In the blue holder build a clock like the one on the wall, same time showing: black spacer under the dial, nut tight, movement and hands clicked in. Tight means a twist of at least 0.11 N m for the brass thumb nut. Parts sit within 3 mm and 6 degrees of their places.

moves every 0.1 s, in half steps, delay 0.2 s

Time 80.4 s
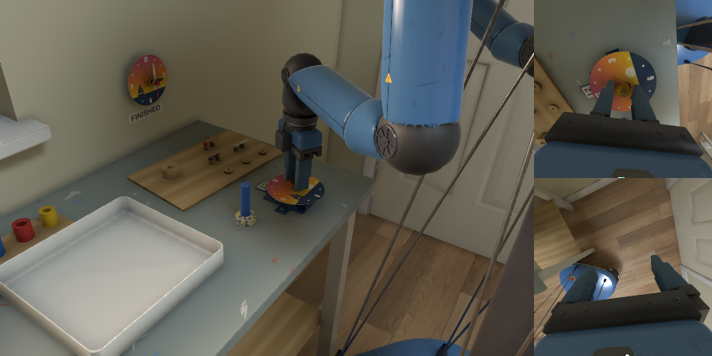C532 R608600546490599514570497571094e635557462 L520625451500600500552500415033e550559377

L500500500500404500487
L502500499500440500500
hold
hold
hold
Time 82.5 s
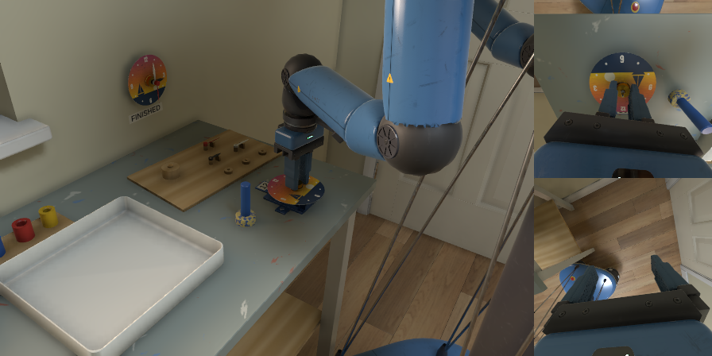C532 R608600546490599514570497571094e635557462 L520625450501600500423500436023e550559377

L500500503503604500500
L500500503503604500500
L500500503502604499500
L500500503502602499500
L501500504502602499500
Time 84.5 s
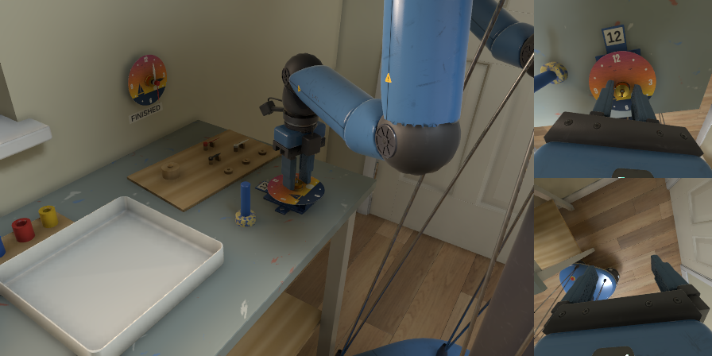C532 R608600546490599514570497571094e635557462 L520625450500600500580500560033e550559377

L500500500498398501500
L500500500500398500500
L500500500500396500500
L500500500500396500500
L500498500500398500500
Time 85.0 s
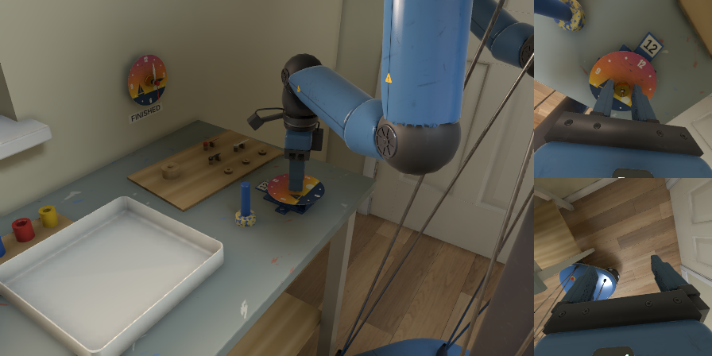C532 R608600546490599514570497571094e635557462 L520625450500600500504500600033e550559377

L502498499500398500500
L502500499500396500500
L500500500500396500500
L500500500499398498500
L500500500499398498500
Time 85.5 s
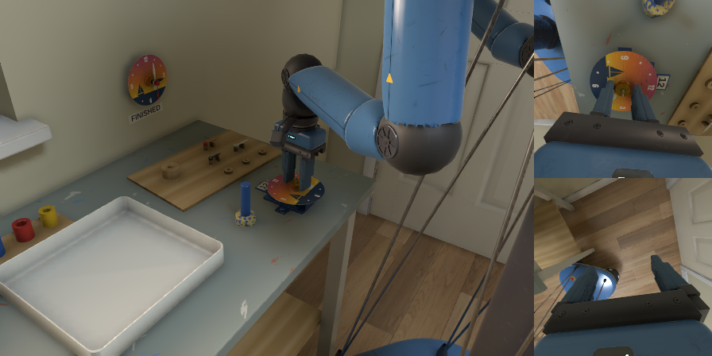C532 R608600546490599514570497571094e635557462 L520625450500600500419500559033e550559376

L500500500498396501500
L500500500498396501500
L500498500500398500500
L500498500500396500500
L500500500500396500500
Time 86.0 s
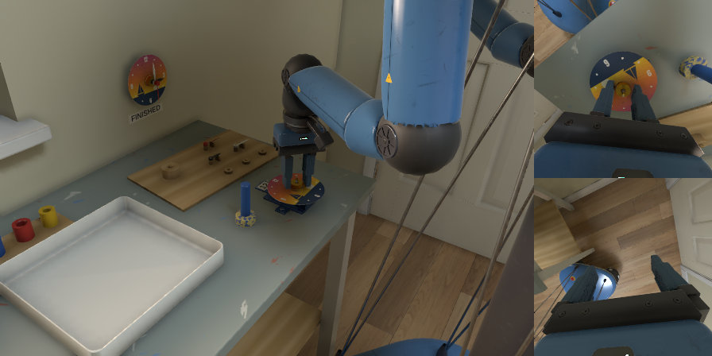C532 R608600546490599514570497571094e635557462 L520625450500600500406500465033e550559377

L500500500500398500500
L500500500500398500500
L500500500500396500500
L500500500500396500500
L500500500500398500500
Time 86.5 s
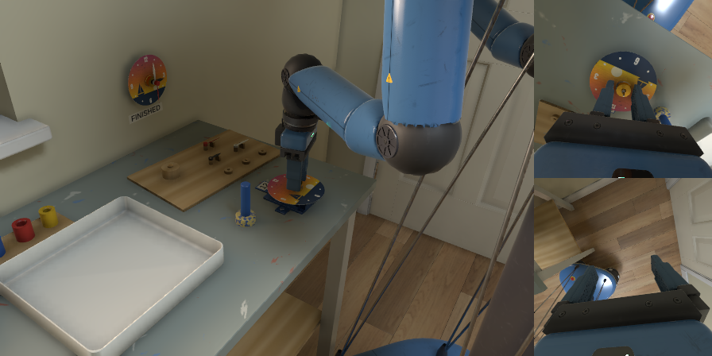C532 R608600546490599514570497571094e635557462 L520625450500600500476500403033e550559377

L500500500500404500484
L500498500500440500500
L502498499500480500500
hold
hold
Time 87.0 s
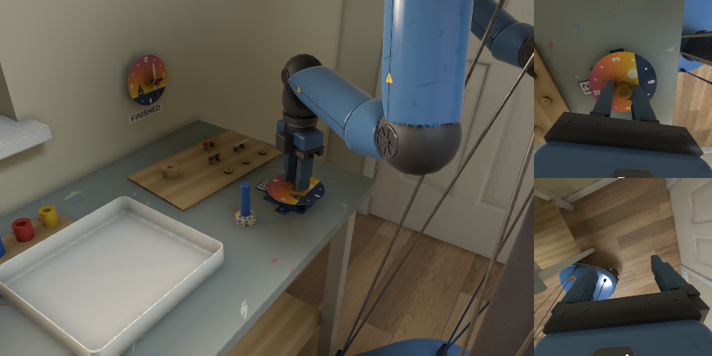C532 R608600546490599514570497571094e635557462 L520625451500600500557500418033e550559377

L498500501
L498500501500508500500
L498500501500546500500
L498500501500586500500
L498500501500602500500
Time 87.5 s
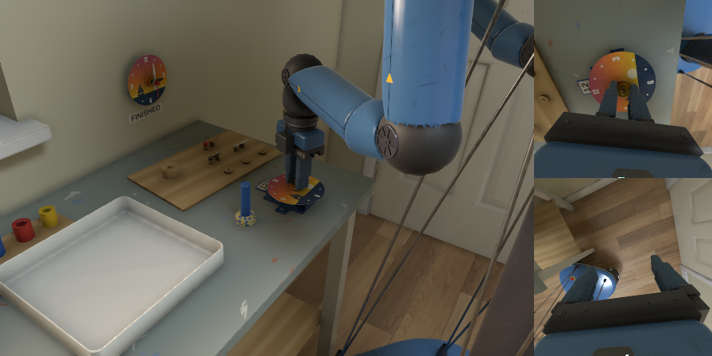C532 R608600546490599514570497571094e635557462 L520625450500600500556500417022e550559377

L498500501500606500500
L498500501502608499500
L498500501502608499500
L498500501503608500500
L500500503503608500500
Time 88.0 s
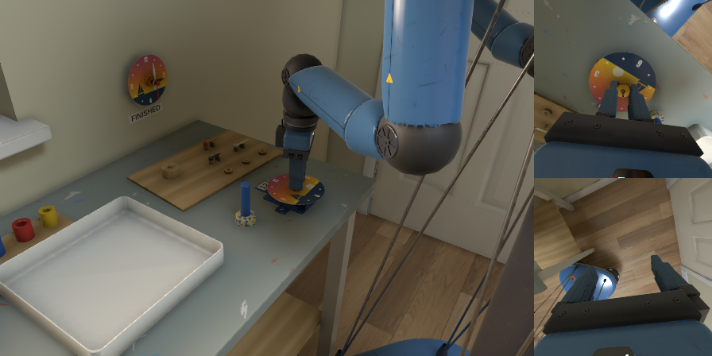C532 R608600546490599514570497571094e635557462 L520625450501600500469500405022e550559377

L500500503500608500500
L500500503500600500500
L500500503502562499500
L500500503502522499500
hold
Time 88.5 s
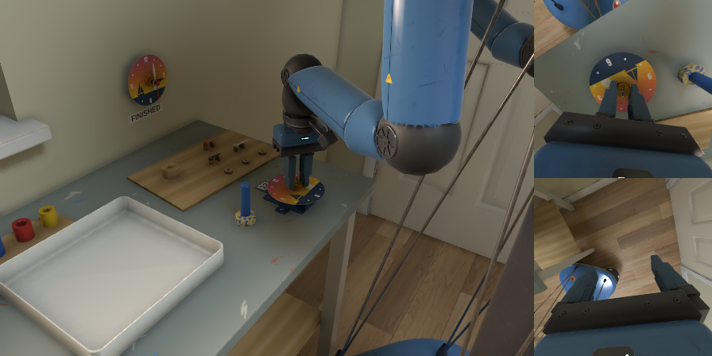C532 R608600546490599514570497571094e635557462 L520625450501600499404500474022e550559377

hold
L500500503500524500500
L500500503503548500500
L500500503503554500500
L500500503500554500500
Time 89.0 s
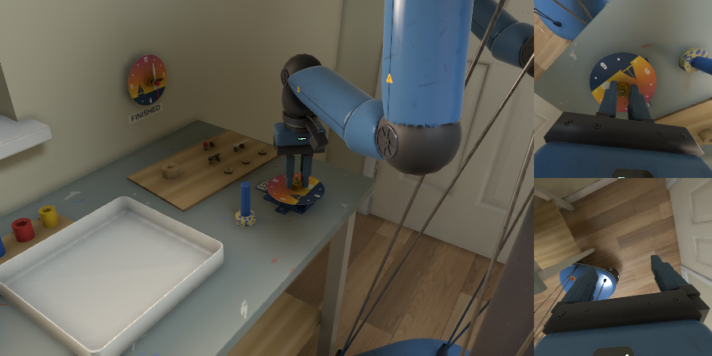C532 R608600546490599514570497571094e635557462 L520625450501600499400501490022e550559377

L500500503500556500500
L500500503502556499500
L500500503502556499500
L500500503500552500500
L501500502500540500500
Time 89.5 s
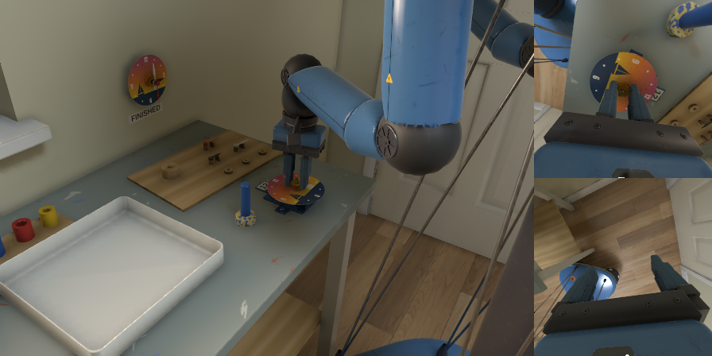C532 R608600546490599514570497571094e635557462 L520625450501600500409501541022e550559377

L501500502503528500500
L501500502502522499500
L501500502500522500500
L500500500500494500500
L500500500500484500500
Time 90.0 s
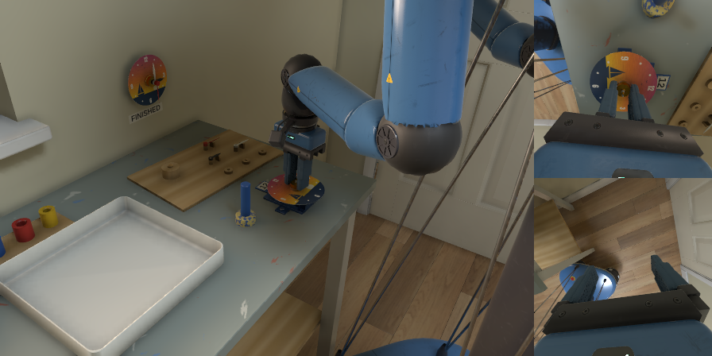C532 R608600546490599514570497571094e635557462 L520625450501600500427501568023e550559377

hold
hold
hold
L500500500500514500500
L500500500500524500500
L500500500500520500500
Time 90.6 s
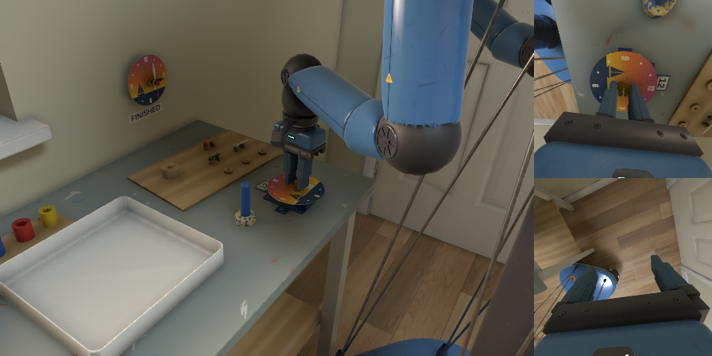C532 R608600546490599514570497571094e635557462 L520625450501600500425501566022e550559377

hold
hold
hold
hold
L499500498
hold
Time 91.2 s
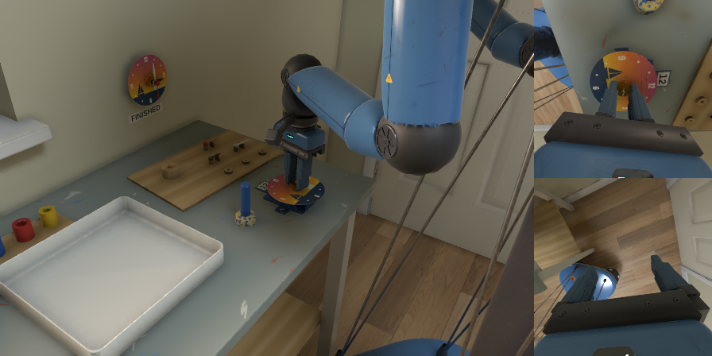C532 R608600546490599514570497571094e635557462 L520625450501600500433501574023e550559377

hold
L499500498500500500510
hold
hold
hold
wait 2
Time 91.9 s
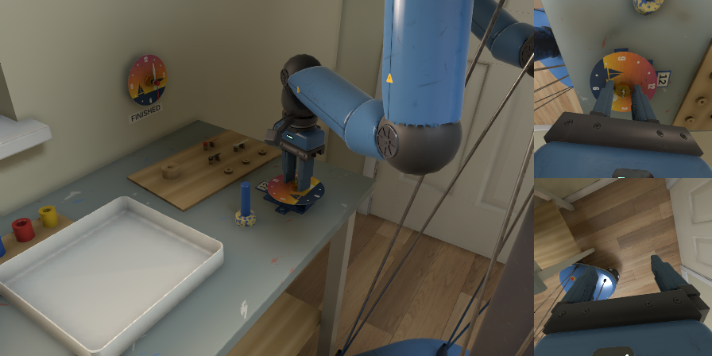C532 R608600546490599514570497571094e635557462 L520625450501600500433501574033e550559377

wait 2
L500480500500500500503
L498458501501498502505
L492448506504484502500
L481448512508468504504
L470460521513448507500
L465476527518434506497
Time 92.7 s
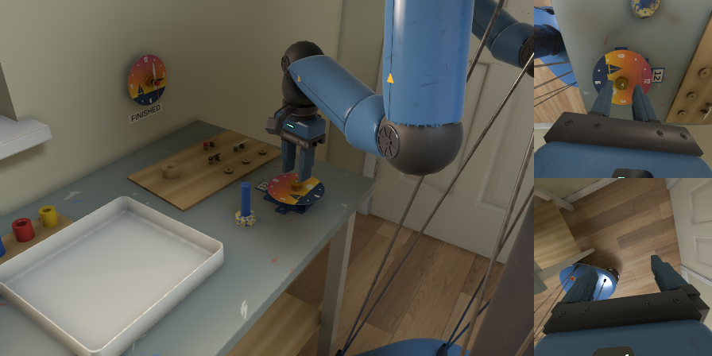C532 R608600546490599514570497571094e635557462 L519618451500600501429499571038e551559376

L462482530521430504500
L459482529522428503500
L461482528526428500500
L461482528528428496500
L461484528528428493500
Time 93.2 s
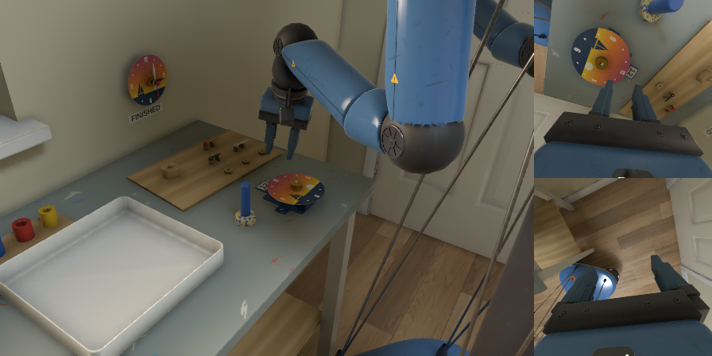C532 R608600546490599514570497571094e635557462 L510610458491598515402488517035e552559378

L459486529525426490496
L459490529522424485500
L458494531521422481500
L459500529518422481500
L458504528514422479500
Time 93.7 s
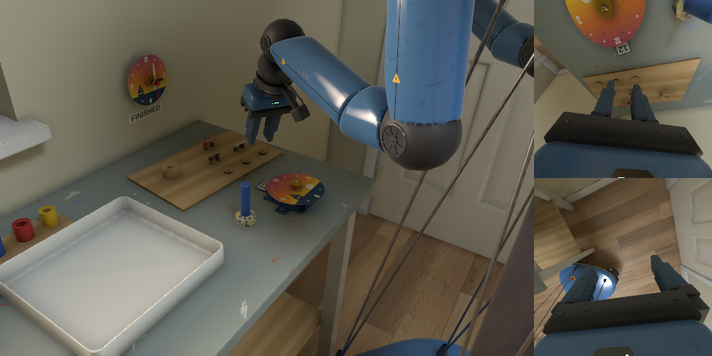C532 R608600546490599514570497571094e635557462 L499606466482594529415500448031e552560381

L458508528510422474500
L460514527506422472500
L463518524501424472500
L465520523496428472500
L466522522495430474500
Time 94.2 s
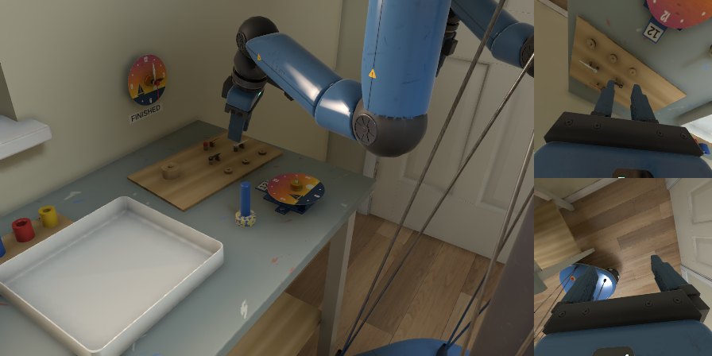C532 R608600546490599514570497571094e635557462 L486609474483595525483522404031e542562397

L465524520491428476500
L466524519488428479500
L469522519486432483500
L471518518487440487500
L476516514490450490500
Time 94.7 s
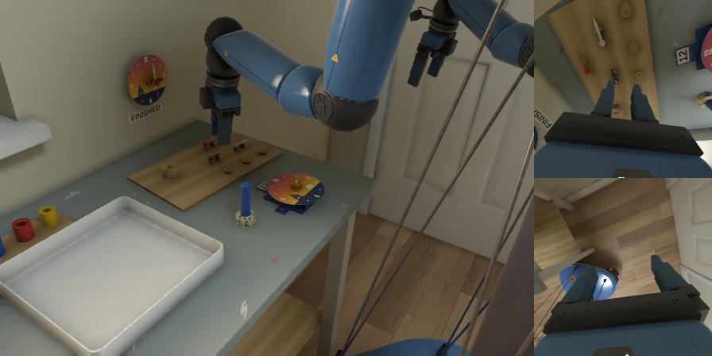C532 R608600546490599514570497571094e635557462 L478615479493599510546512412031e531560411

L485522510493466495500
L492524503498482497500
L498516501499494498500
L500504500
hold
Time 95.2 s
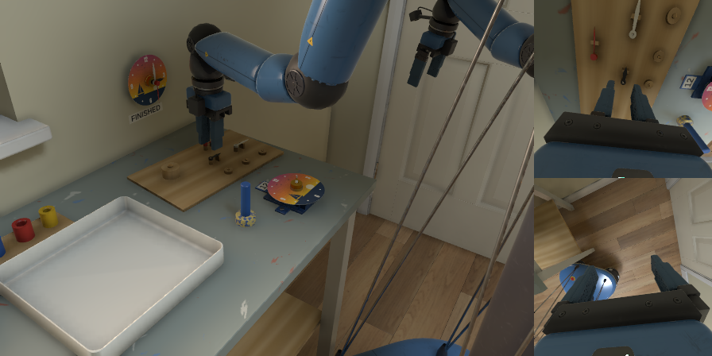C532 R608600546490599514570497571094e635557462 L472621483500600500577500436031e523557420

hold
hold
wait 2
L500510497500500500494
L500522497500500500491
L499528498
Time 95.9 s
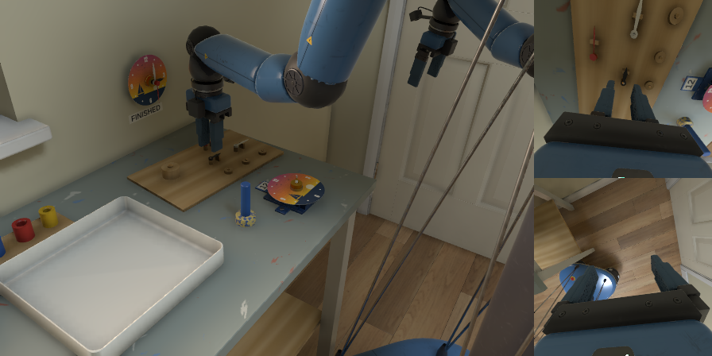C532 R608600546490599514570497571094e635557462 L472621483500600500577500437031e522556421

L499526498
L500520500
L500514500
L502508499
hold
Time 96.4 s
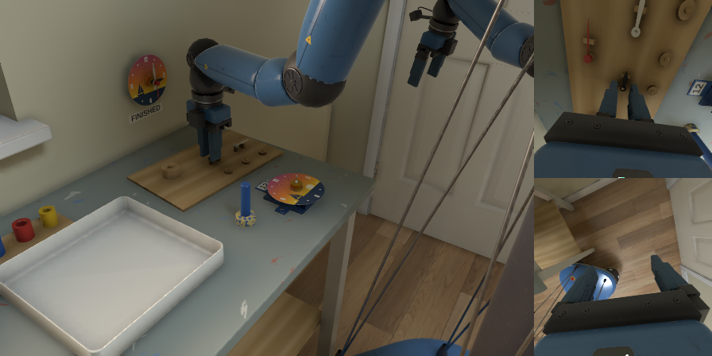C532 R608600546490599514570497571094e635557462 L472628482500600500577500437022e522556421

hold
hold
L500498500500500500478
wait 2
L500500500
hold
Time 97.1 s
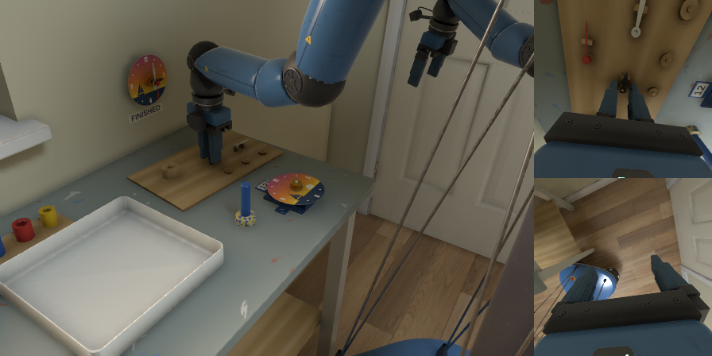C532 R608600546490599514570497571094e635557462 L472629482500600500577500437022e522556421

hold
hold
hold
L502480499
L505460496504500502500
L520450487511498507500
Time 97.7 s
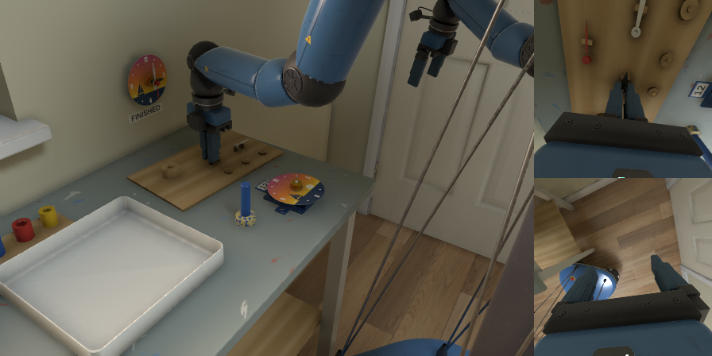C532 R608600546490599514570497571094e635557462 L472628482500600500577500437010e522556421

L538446478520494512500
L554442468528492516500
L565442459532492518500
L577448452529492518500
L585458446523494513500
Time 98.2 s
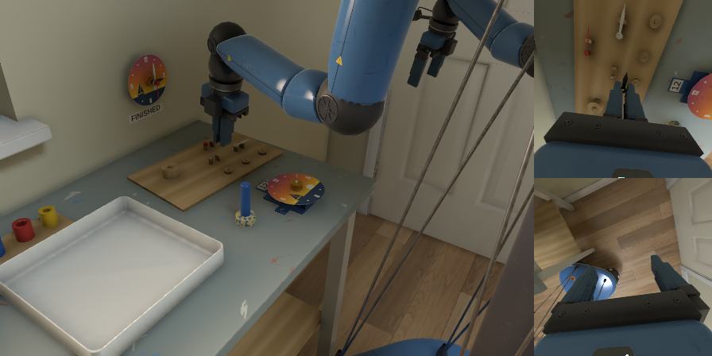C532 R608600546490599514570497571094e635557462 L481614477489598517579519442010e534561407

L593482440506496501500
L598506433488496491500
L590524437476498483500
L578532444470500478500
L566532451468500479500
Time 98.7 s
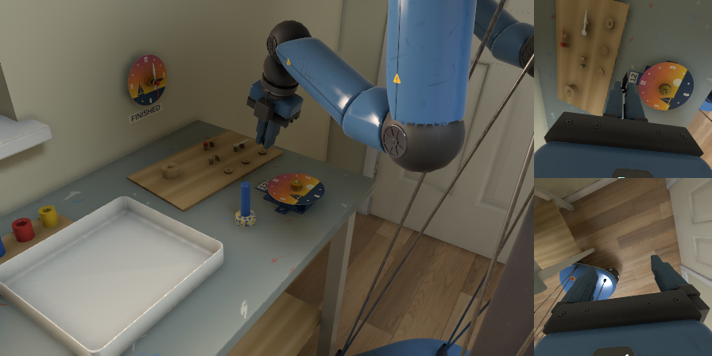C532 R609600546490599514570497571094e635557462 L506608461485596522581525447010e552559379

L555528460474500483500
L536528474484500490500
L517528486491500495500
L506516495
hold
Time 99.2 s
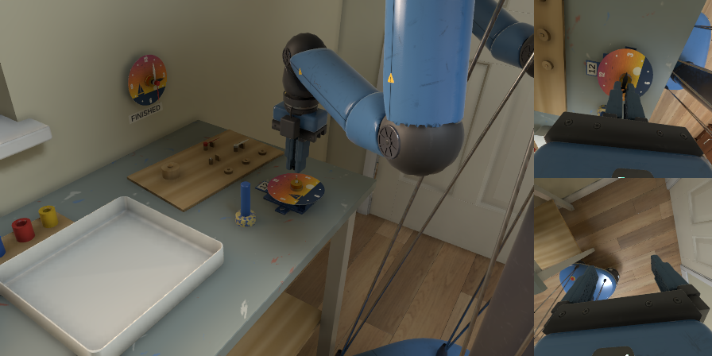C532 R608600546490599514570497571094e635557462 L520616450499600501583501444010e551559376

L500500500
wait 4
L500502500
L500508500500498500500
L501510502
L501508502
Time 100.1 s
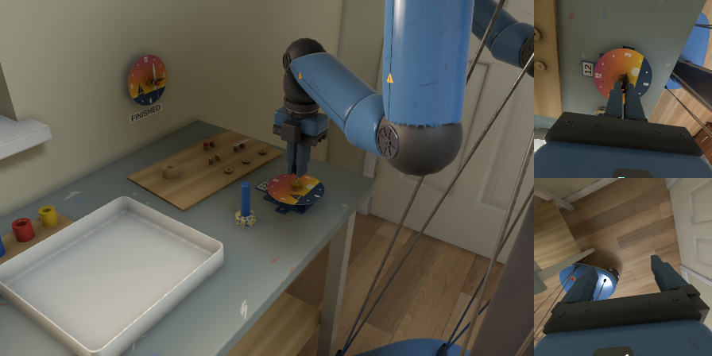C532 R608600546490599514570497571094e635557462 L520618450500600500583500444010e550559376

L500506500
L500508500
L500508500
L500508500
L500510500
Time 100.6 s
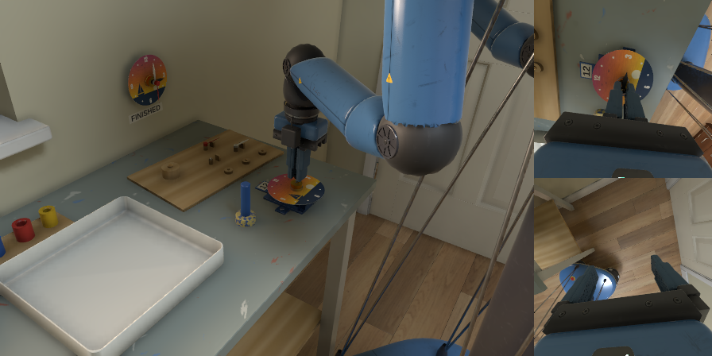C532 R608600546490599514570497571094e635557462 L520621450500600500583500445010e550559376

L500510500
L500508500
L500506500
L500504500
hold
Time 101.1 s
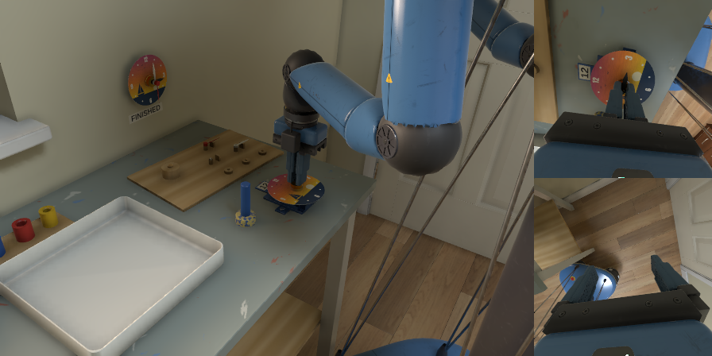C532 R608600546490599514570497571094e635557462 L520623450500600500583500445010e550559376

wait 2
L500510500
L500516500
L500520500
L500524500
hold
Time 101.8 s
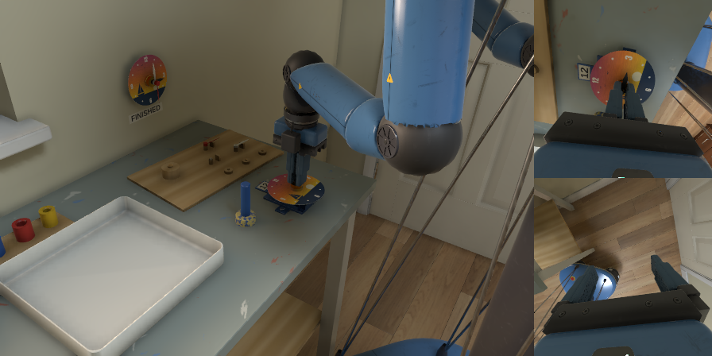C532 R609600546490598514570497571094e635557462 L520623450499600500583500445010e550559377

hold
hold
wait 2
L500514500
L500506500
L500500500
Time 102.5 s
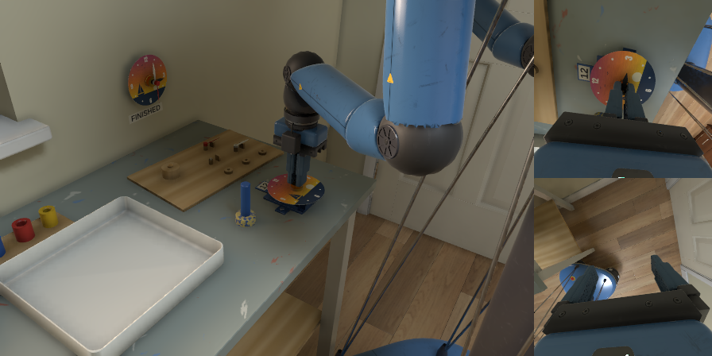C532 R609600546490598514570497571094e635557462 L520624450499600500583501445010e550559377

L500498500
L500496500
hold
hold
hold
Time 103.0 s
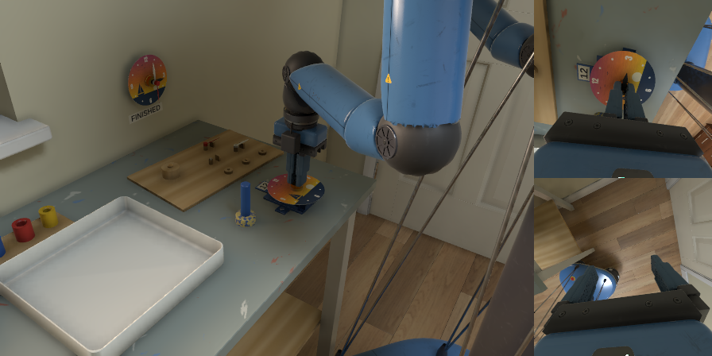C532 R608600546490599514570497571094e635557462 L520624450500600500583500445010e550559376

hold
L500500500502500499510
L500502500
hold
hold
hold
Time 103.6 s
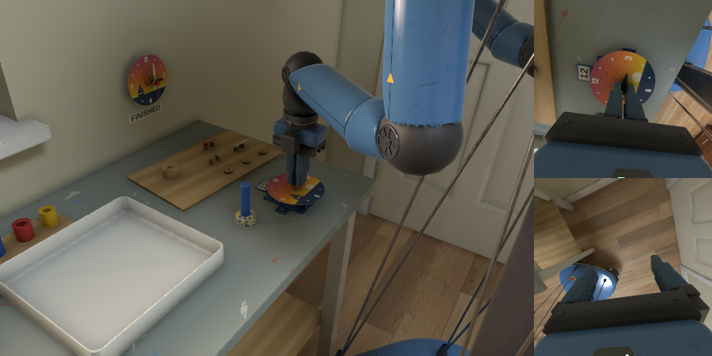C532 R608600546490598514570497571094e635557462 L520624450500600501583500445010e550559376

hold
hold
L500482500
L498460504501500502505
L486450521509500505500
L472448542519502511507
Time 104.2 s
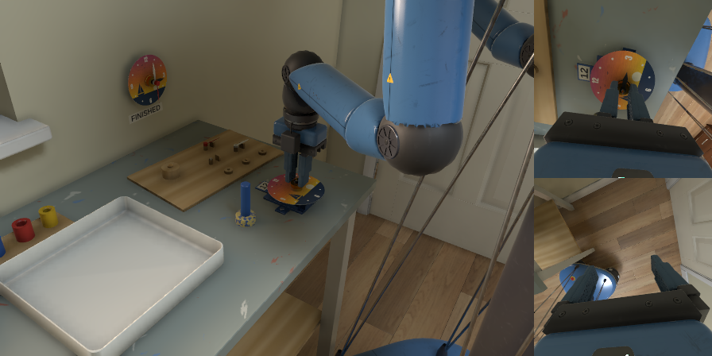C532 R608600546490599514570497571094e635557462 L520622450500600501583500445020e550559376

L457452562528502516500
L447460578534502517500
L438470589532502515500
L431480597526504513503
L430500598507504505500
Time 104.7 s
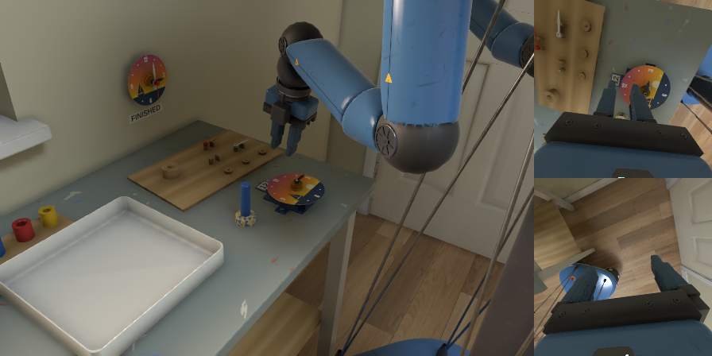C532 R608600546490599514570497571094e635557462 L511609464490597520582520446027e550560379

L433520593488506497500
L442536581474506490500
L452542568468506485500
L459538555468504485500
L467532542473504488500
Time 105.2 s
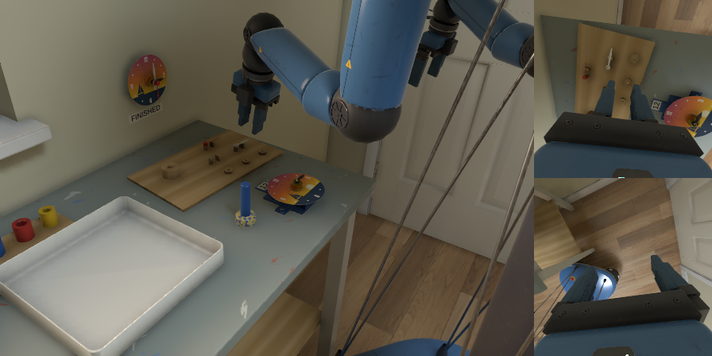C532 R608600546490599514570497571094e635557462 L493612489490597521579521442030e537561406

L481530525484502492500
L493528511492500496500
L498516501
L500504500
hold
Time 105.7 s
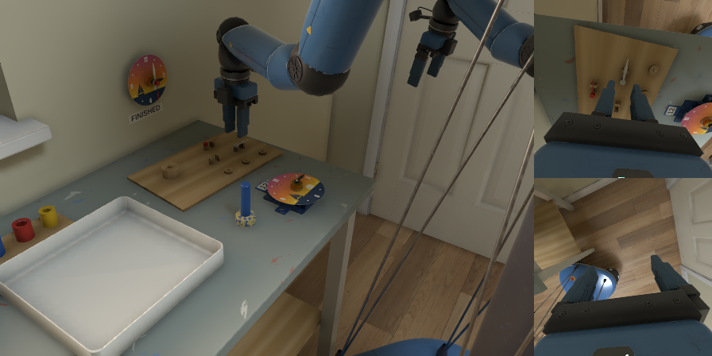C532 R608600546490599514570497571094e635557462 L486621499500600500578500438030e524554429

hold
hold
hold
hold
L499518498500502500493
L499534496500504500500
